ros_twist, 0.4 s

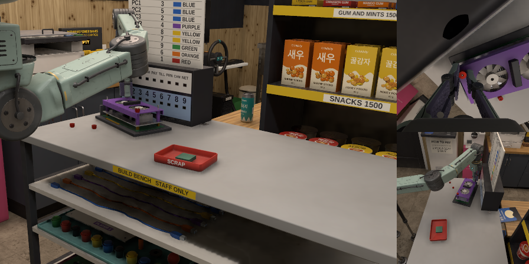R 784 340 93, 4 0 -100, -48 -88 -2, 13. Base. Camera -123 -876 400, 69 66 -29, 70 -72 4

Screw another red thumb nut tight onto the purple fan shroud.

twist: {linear: {x: -0.002, y: 0.001, z: -0.001}, angular: {x: 0.10, y: 0.02, z: -2.26}}
gripper: {position: 0.008}
cmd_vel: {linear: {x: 0.000, y: 0.000}, angular: {z: 0.000}}
